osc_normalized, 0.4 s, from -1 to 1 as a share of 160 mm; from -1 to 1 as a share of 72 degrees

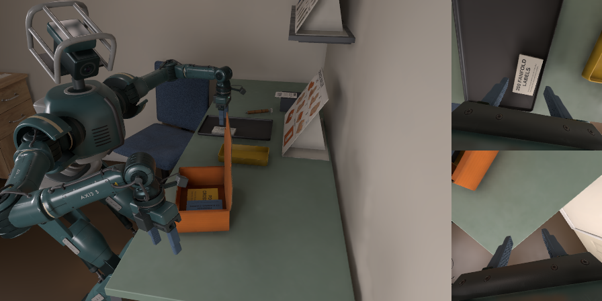R 512 -378 912, 18 3 -98, 93 -33 16, 60. L 391 461 856, 1 -1 -100, 7 -100 1, 73. Base. Camera 823 -901 1506, -26 83 -50, 96 30 0

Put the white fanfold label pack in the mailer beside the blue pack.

[0.000, 0.000, 0.000, 0.000, 0.000, 0.000, -0.09, 0.000, 0.017, -0.224, 0.000, 0.000, 0.000, -0.33, 0.000, 0.000, 0.000]
